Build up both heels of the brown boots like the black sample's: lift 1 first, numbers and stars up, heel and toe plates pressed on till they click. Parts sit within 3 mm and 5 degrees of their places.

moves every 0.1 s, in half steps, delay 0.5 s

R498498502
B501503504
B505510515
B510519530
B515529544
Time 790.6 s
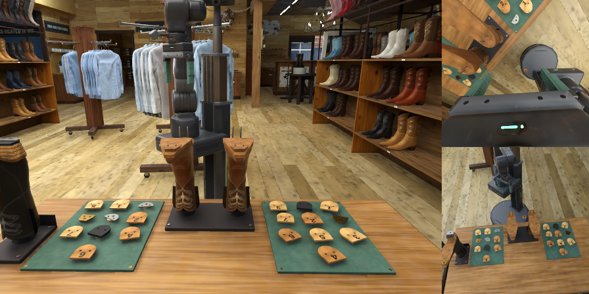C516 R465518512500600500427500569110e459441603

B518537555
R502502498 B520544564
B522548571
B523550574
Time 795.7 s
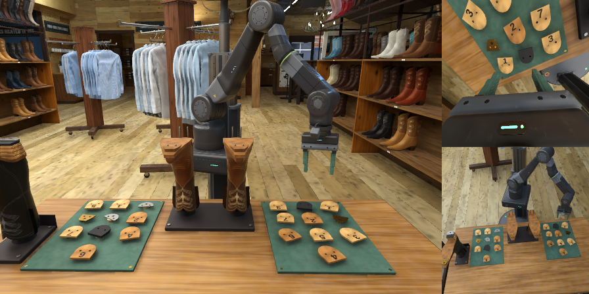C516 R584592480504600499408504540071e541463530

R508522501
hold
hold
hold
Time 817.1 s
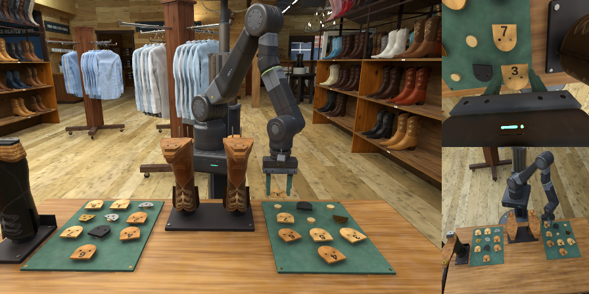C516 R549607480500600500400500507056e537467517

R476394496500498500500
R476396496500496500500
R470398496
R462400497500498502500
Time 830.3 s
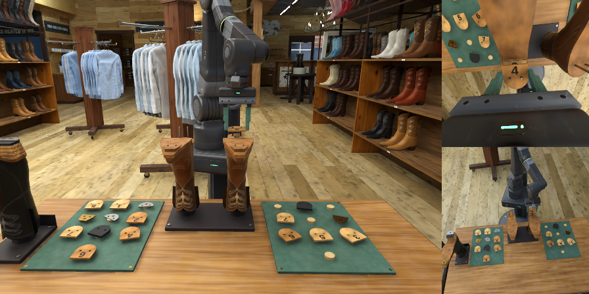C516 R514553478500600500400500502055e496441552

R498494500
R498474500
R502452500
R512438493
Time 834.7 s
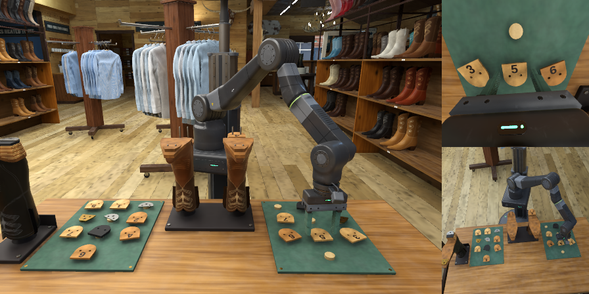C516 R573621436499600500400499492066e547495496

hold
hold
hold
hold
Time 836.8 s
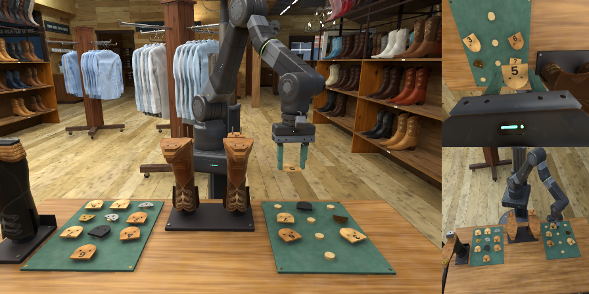C516 R551573452500600500400500496054e524460519

R424444554
R420466556502502500500
R422490554
R435506545
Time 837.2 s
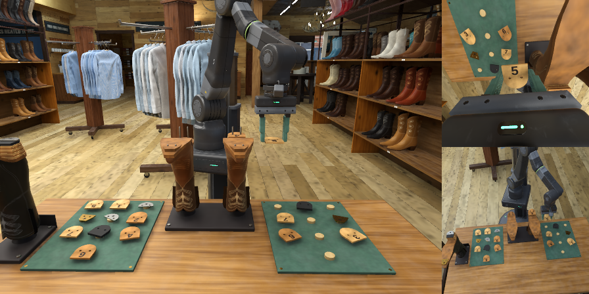C516 R538555460500600499400500500054e512449533

R454508533
R471506520
hold
hold
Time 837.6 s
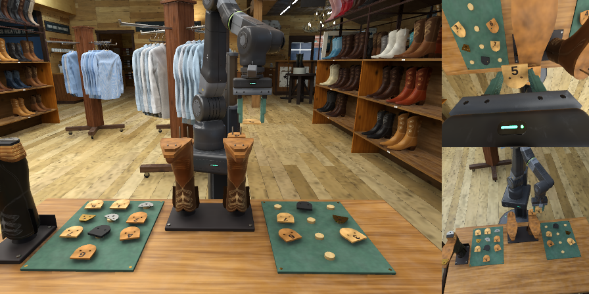C516 R522545472501600500400501502054e500442548

hold
hold
hold
hold
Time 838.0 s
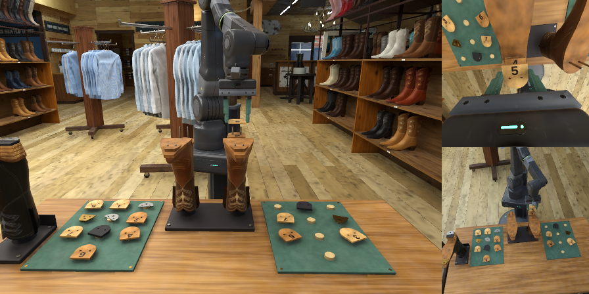C516 R514546478500600500400500502054e495441555

R500500500
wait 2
R498500502
R498502502
R498510502
R498520502502502498500
R500522502
R500518500
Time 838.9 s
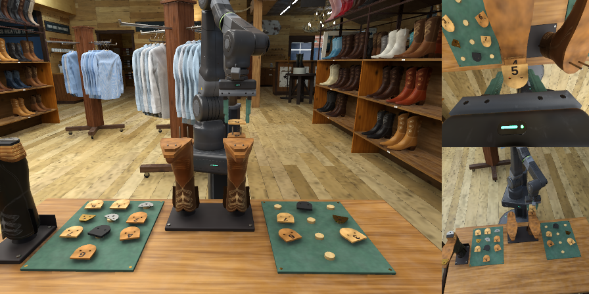C516 R514546477500600500400500502054e495441555

hold
hold
R498500502
hold
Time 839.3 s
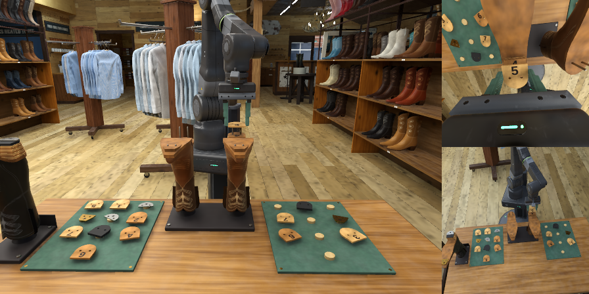C516 R514549478501600501400501503054e495441554

hold
hold
R498510500
R498522500
R500524500
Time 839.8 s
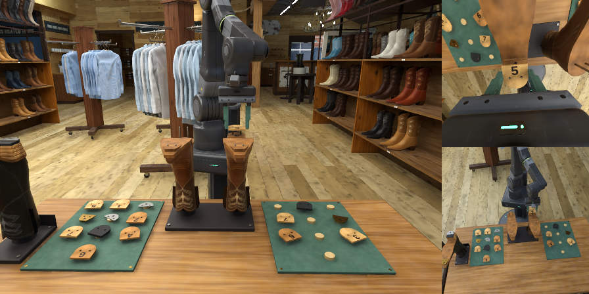C516 R514551478501600501400501503054e496441552

R500518500500500500511
hold
R498502502
hold
hold
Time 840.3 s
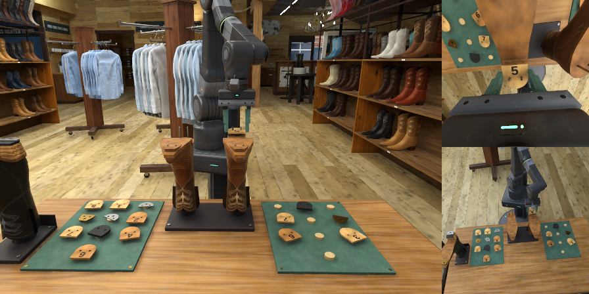C516 R514554478501600501400501503054e497442551

hold
R498494500
R498472500
R502450500
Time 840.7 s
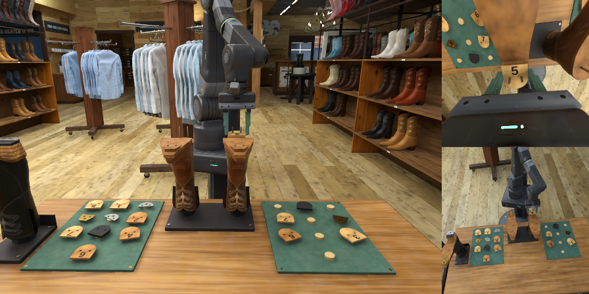C516 R514556478501600501400501503064e497442549

R517440489
R536448475500498500500
R563474459500492498500
R582504448500488498500
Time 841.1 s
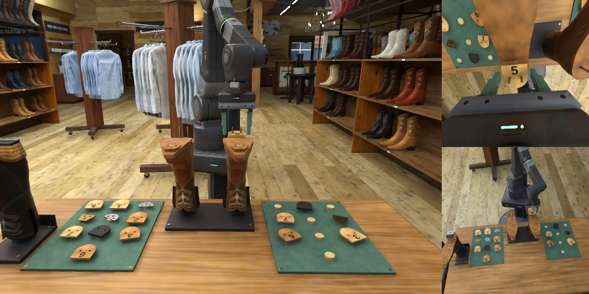C516 R514555478501600501400501503065e497442549

R588530447500484498500
R583550452498480498500
R569568457498478496500
R557582462498478496500
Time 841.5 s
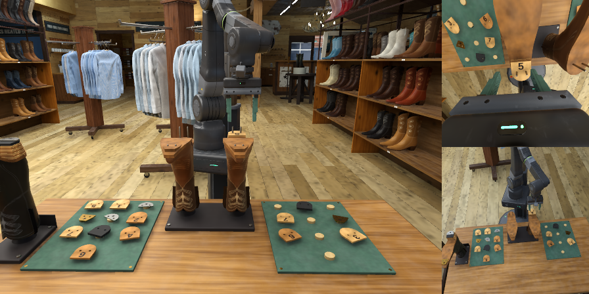C516 R519544474501600501400501502065e496441553

R545592463498478496500
R539598463498478494500
R531600464498478494500
R525600464498480496500
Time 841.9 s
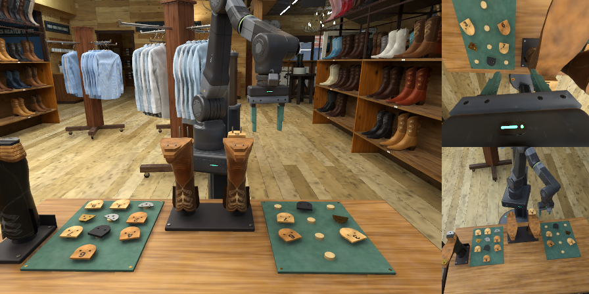C516 R537552463502600501401502489065e507446539

R519600465498484498500
R517602463498486498500
R513602461498490498500
R505600462498492498500
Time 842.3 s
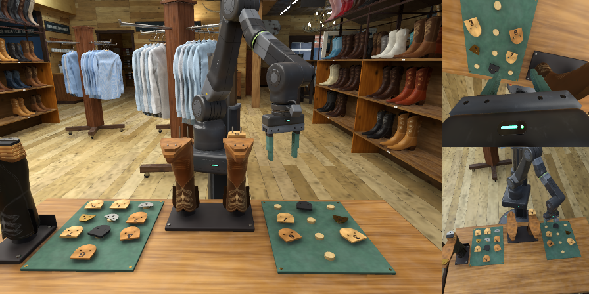C516 R547572455504600501404505473065e518454524

R495592464
R490582469
R486564475
R485544483
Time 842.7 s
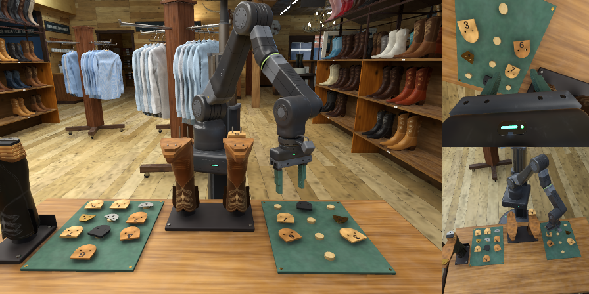C516 R552594446505600501408505461065e527467510

R489520491
hold
hold
hold
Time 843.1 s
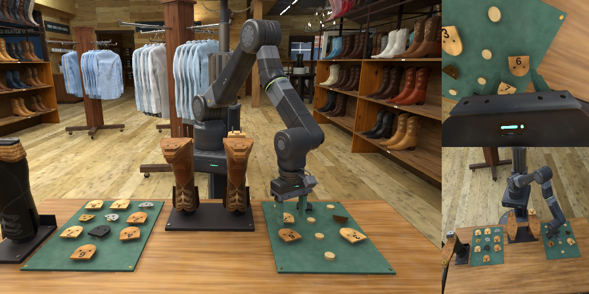C516 R551613439506600500409506459065e532481497

hold
hold
hold
R498496504
hold
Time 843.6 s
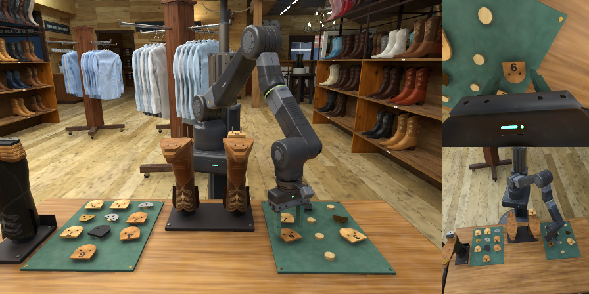C516 R550617437506600500409506459065e532486493

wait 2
R502504502500502506500
R504510502501502512500
R504516502501502510500
R502516502
R500514502
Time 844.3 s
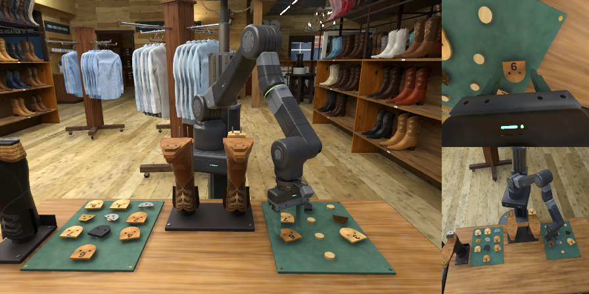C516 R550617437506600500409506459065e532486493

R500512502
R500508502
hold
R498498502
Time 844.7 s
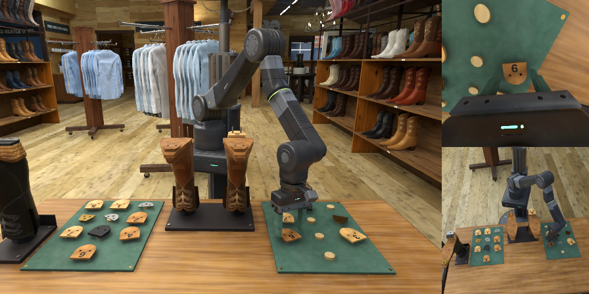C516 R550620437500600501408500460065e535488493

R498498502498500500478
hold
R500498502500500500500
hold
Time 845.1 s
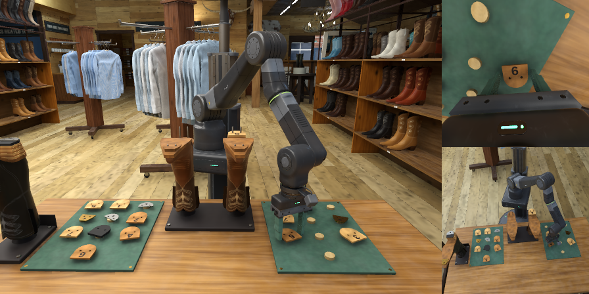C516 R551622437500600500408500460065e536490492

hold
hold
R498494502
R498476502
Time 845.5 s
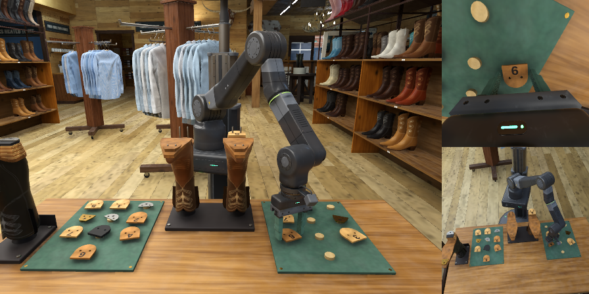C516 R551622437500600500408500460054e536490492

R498452504
R497426512
R493408521500502500500
R490400529500506500500
R488400533500510500500
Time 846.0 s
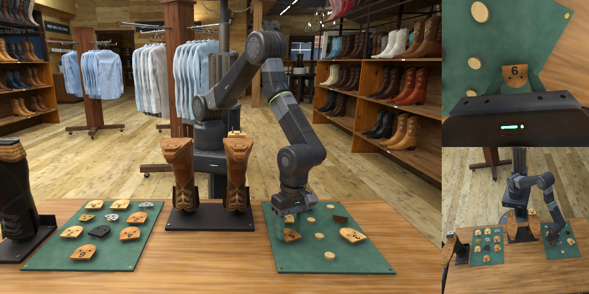C516 R551622437500600500408500460053e536490492

R486402535500512500500
R483402537502514500500
R481402539502518500500
R481404541500520500500
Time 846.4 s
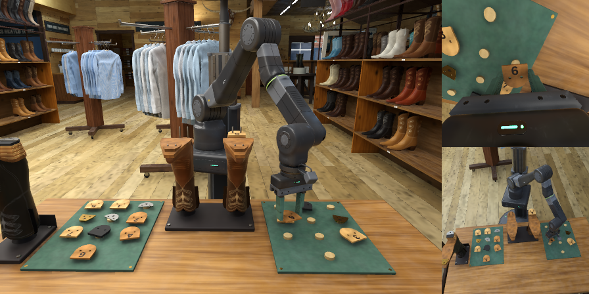C516 R550605440500600500408500462053e532480498

R479406544500520502500
R477406542502520502500
R471408542502520500500
R463410543500520500500
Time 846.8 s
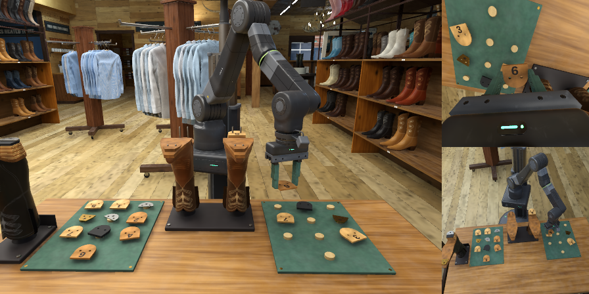C516 R547584447500600500404500471053e525465511

R453416545500518500500
R445426548500516500500
R432446553502514500500
R424466554502510500500
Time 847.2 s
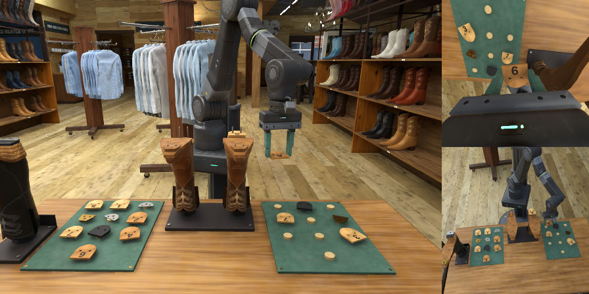C516 R542564456500600500401500486053e517454525

R425486550
R433502545500502502500
R448508534
R464506523
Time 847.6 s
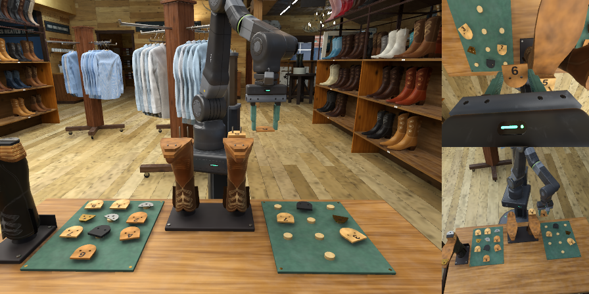C516 R532548465500600499400500498053e506445540

R481504511
hold
hold
hold
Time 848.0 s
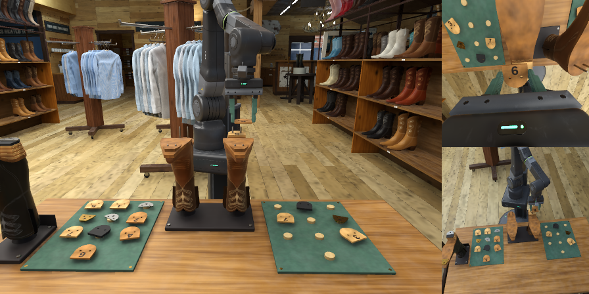C516 R517546476500600500400500502053e497441552

hold
hold
hold
R498500500
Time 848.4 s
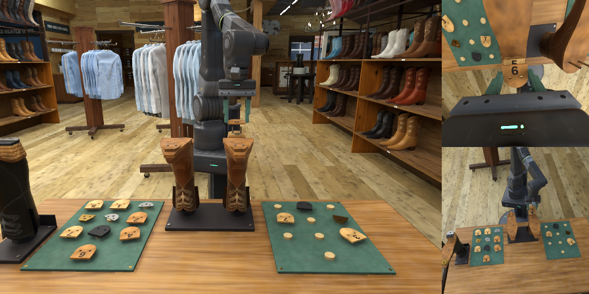C516 R514546478500600500400500502053e495441555

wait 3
R500510502
R500522502
R500524502
R500516502
R498508502
hold
hold
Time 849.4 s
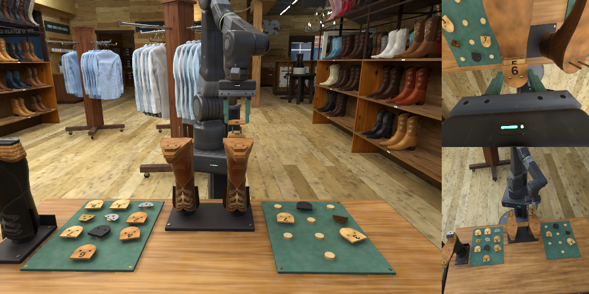C516 R514547477500600500400500502053e495441554

hold
R500508502
R500516502
R498518500
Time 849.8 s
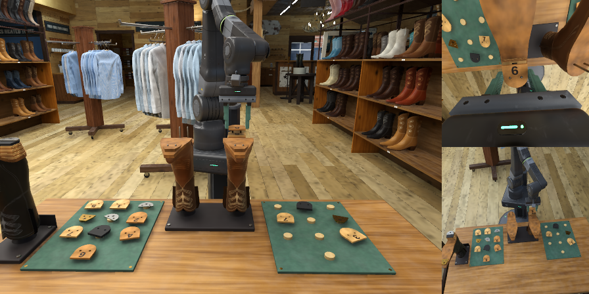C516 R514551478500600500400500502053e496441553

R498514500500500500511
hold
hold
hold
hold
